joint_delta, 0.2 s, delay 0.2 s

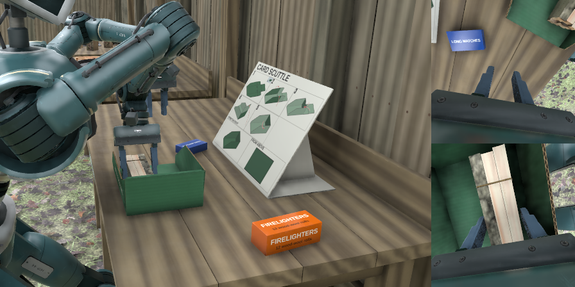R joints 121 -13 -115 105 -58 74 12, 267 34 39, -1 -35 -94, -100 2 0, 62. L joints 132 63 -120 124 -71 86 -23, 359 258 134, 1 -1 -100, -98 -19 -1, 34. Torso joints 260. Base. Camera 103 -971 474, 32 89 -33, 94 -33 3

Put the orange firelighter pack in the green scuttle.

R524523530503522528490500 L500500500500501500500500
